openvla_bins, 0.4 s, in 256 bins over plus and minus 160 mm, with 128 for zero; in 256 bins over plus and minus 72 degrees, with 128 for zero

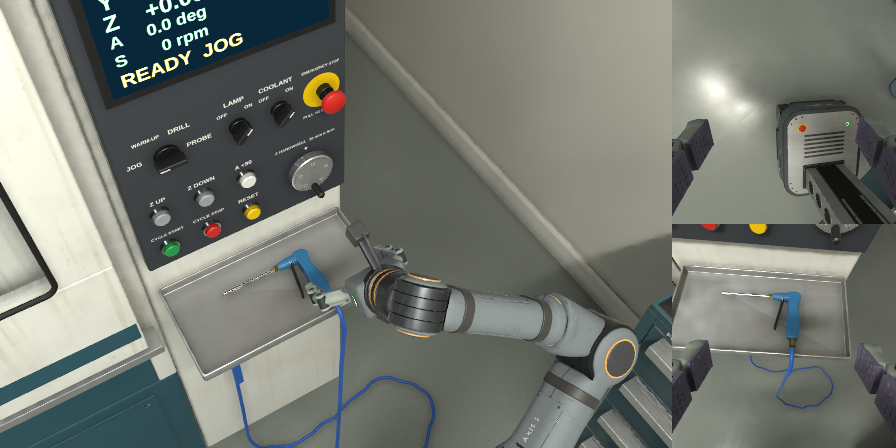R 12 70 1135, -39 -13 91, 84 -46 29, 106. L -242 816 816, -16 35 92, 24 -89 38, 106. Camera 2060, 0 -60 -80

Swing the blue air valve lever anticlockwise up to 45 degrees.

128 131 133 128 128 128 255 128 131 133 128 128 128 255
